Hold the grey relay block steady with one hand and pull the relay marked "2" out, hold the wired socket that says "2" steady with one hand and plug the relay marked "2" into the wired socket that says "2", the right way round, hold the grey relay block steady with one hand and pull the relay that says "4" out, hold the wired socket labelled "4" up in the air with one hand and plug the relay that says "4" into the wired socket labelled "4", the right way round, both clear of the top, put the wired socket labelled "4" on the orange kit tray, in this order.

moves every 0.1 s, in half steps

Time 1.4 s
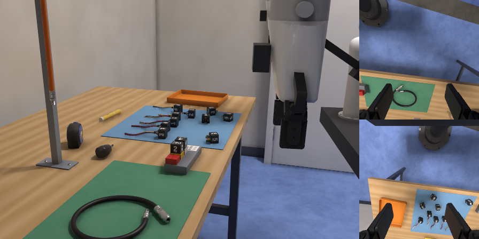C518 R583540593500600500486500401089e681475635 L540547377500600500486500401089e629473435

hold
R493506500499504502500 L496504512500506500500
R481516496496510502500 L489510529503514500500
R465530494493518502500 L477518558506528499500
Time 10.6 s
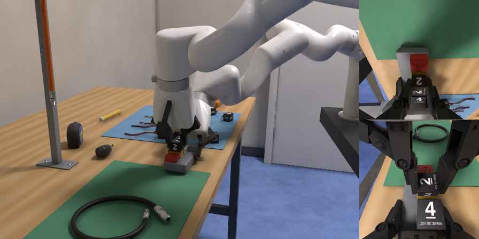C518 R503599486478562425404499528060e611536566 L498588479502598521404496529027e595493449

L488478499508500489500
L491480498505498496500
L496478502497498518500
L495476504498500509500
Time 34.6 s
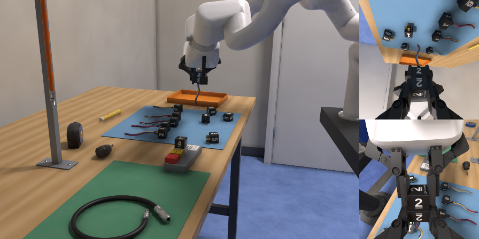C518 R515563562503559420400501497029e615497600 L515555557494566575400497494027e606486461

R497490488 L505520506
R498496496496498502500 L502510504502502497500
R498504506500500500500 L499502502
R497510510 L497496498502500501500
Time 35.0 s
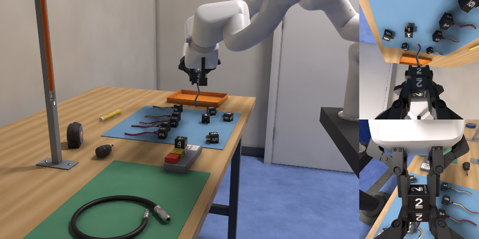C518 R515563562503559419400500496029e615497601 L515556557495566575400499495027e605486461

R497510510 L495494496
R499510512
R499508512501502498500
R500508510 L496492495
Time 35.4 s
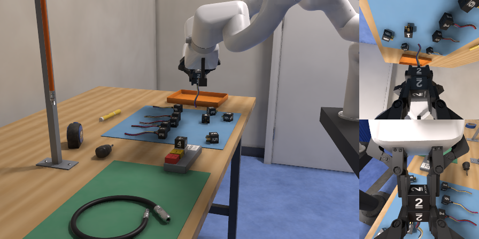C518 R515564562503559419400500496029e615498601 L515556557495565575400499495027e605487461

hold
R500506507 L497494498499500502518
R499502504500500500500 L499496502494500501500
R500498500 L501490496493500500500
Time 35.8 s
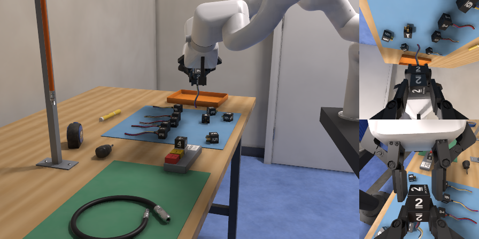C518 R515564563503559419400501497029e614498601 L515556557495566575400498495040e605487462

L505478484
R501498498502496504500 L499460457494502501503
R500508510505490506500 L495448432493502502500
R498514516510484510500 L491454411486506502500
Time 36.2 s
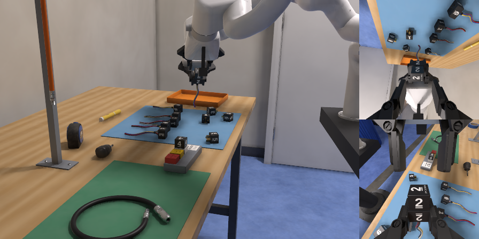C518 R515564563505561421400497492029e614498601 L515548548495570571400497496048e609483459

R499518519515476513500 L483472398478512503500
R499518522518470516500 L478494392472516504500
R499520524520468517500 L474512389470516503500
R498520523521468518500 L473528391470516503500
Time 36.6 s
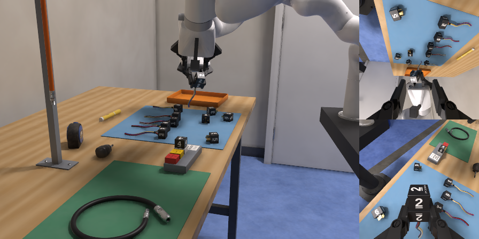C518 R515568567512571431405489472029e611502601 L510547527499582558400494506048e611481455

R498520523521468518500 L474542397469518502500
R497522520521468518500 L476554401472518501500
R498522523521468518500 L477562406474516501500
R498520523521468518500 L479572410476514499500
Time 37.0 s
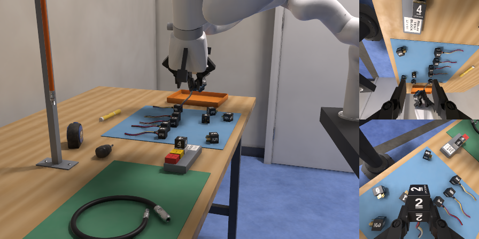C518 R514572571516580443414483453029e609506600 L506556510503590544402495517048e606484454

R498520523520468517500 L479576417477514501500
R498520523520468517500 L481578424477514501500
R498522523521470518500 L483576428480512500500
R498520523520470520500e507494473 L487566441483510500500
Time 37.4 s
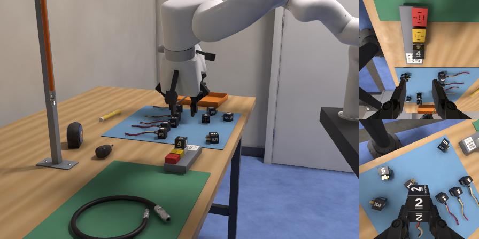C518 R513577576516590460430481431029e609507598 L502573493507596528404499527048e600489453

R496520522521468518500 L490550456487508501500
R497520525521468518500 L493530472
R497520525521468518500 L497512490497502500500
R498520523520468520500
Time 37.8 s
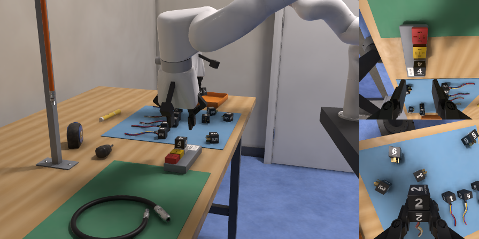C518 R513581581511596476450484415029e611505593 L501578488507597524405500530048e598491453

R496518522520468520500 L500500500
R498520523521470518500
R496518522521470518500
R496522522521470518500 L500500500
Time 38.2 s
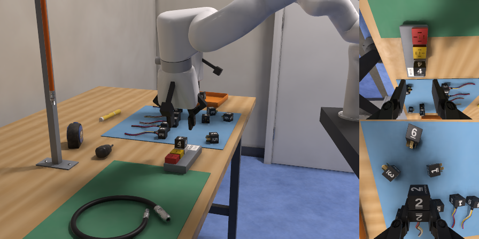C518 R512585586502600491471492405029e615501589 L501578488507597524405500530048e598491453

R495526524521468518500e519478491
R497544520518474516500e510484507
R499562512510482510500e499496514
R500568503504492505500e490508510
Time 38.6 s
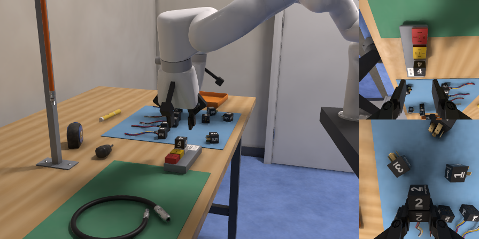C518 R511592589494600501486500401029e616499589 L501578488507597524405500530048e598491453

R500552500e489512505
R499530502500500503500e493508502
R499520502
R501518498
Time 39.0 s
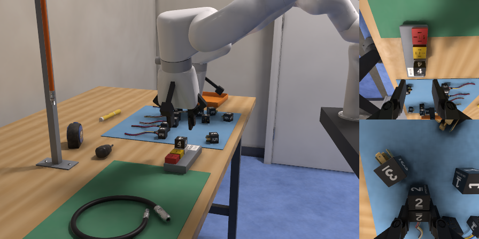C518 R511600589493600501488500401029e615501590 L501578488507597524405500530048e598491453

hold
R500504500500500500521
hold
hold
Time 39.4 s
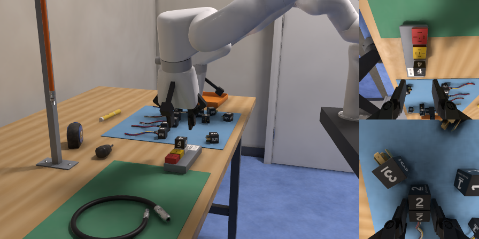C518 R511601589493600501488500401050e614501590 L501578488507597524405500530048e598491453

hold
hold
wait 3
R500476500e505488514 L499510502
R500450497500502500532e511476525 L499518504497500500500
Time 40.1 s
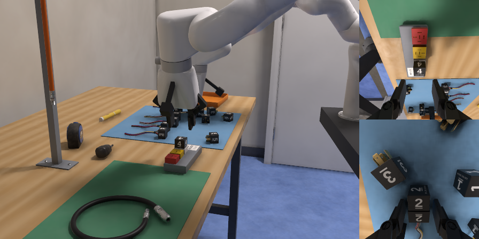C518 R512601589493600501488500401050e615500590 L501578488507597524405500530048e598491453

R497426480494512501500 L500518503
R499428457486522499500
R497448436480532500500
R494464431477538501500
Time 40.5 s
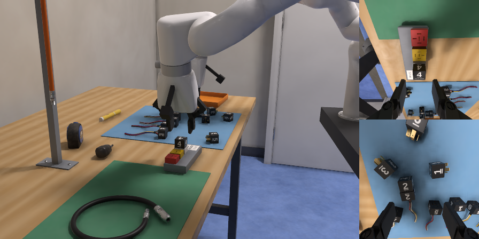C518 R511587582492599494475492404082e618496593 L501581488507597522405500530048e597492454

R498482424476540499500
R498482422476540499500
R496482425474540498500
R494486426474540495500
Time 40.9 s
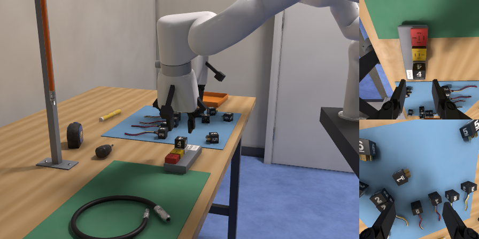C518 R511584569490598482452479415082e619495591 L501581489507597522405500530048e597492454

R496490425474540495500
R495490422474540495500
R497494423473538493500e502504484
R496498425473538490500e499508482
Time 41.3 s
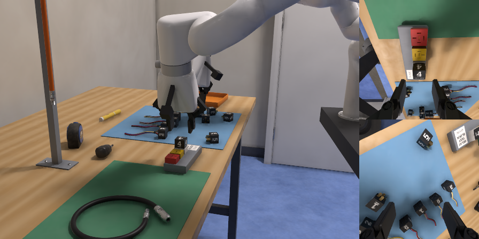C518 R510581552486593466428467439082e619495589 L501581489507597522405500530048e597492454

R497498426473536490500
R496500428473536490500
R497504423472536487500
R497508423472536484500
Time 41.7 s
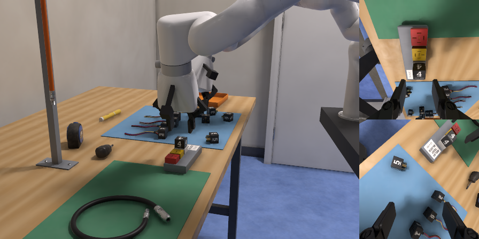C518 R509581537483587454413465466082e618498586 L501581489507597522405500530048e597492454

R497508423472534484500
R496510425470534483500
R497512423470532483500
R496516425470532480500
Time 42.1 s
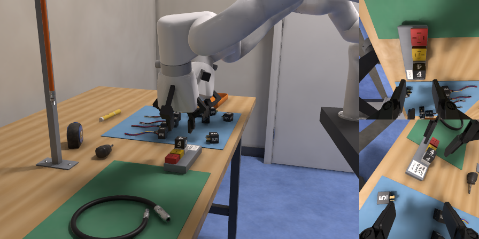C518 R508583522481579442404472494082e616502584 L501581489507597522405500530048e597492454

R496516425470532480500
R497518426471530479500
R499520427471528479500
R496518430473526480500e488536479
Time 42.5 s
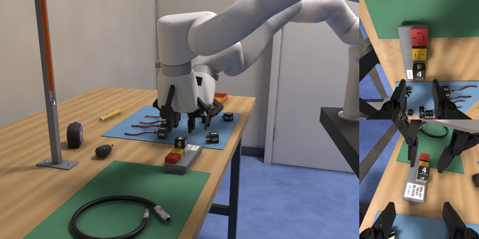C518 R508587507479569431402488518082e613509581 L501581489507597522405500530048e597492454

R497518446477522483500
R498510459483516490500
hold
R499504494497504498500
